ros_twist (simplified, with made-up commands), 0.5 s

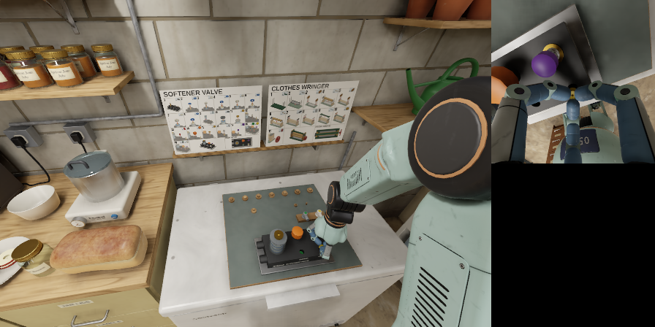R 344 -106 77, 0 0 -100, -82 -58 0, 8, tips 0 -12 133, 9 6 133, -11 6 133. Base. Camera 57 197 704, 77 -12 -63, -15 -99 0

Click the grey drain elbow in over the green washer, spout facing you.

twist: {linear: {x: 0.000, y: 0.000, z: -0.005}, angular: {x: 0.00, y: 0.00, z: 0.00}}
gripper: {position: 0.017}
thumb: {thumb_x: 0.000, thumb_y: -0.016, thumb_z: 0.002}
index: {index_x: 0.020, index_y: 0.012, index_z: 0.005}
middle: {middle_x: -0.018, middle_y: 0.010, middle_z: 0.005}
cmd_vel: {linear: {x: 0.000, y: 0.000}, angular: {z: 0.000}}
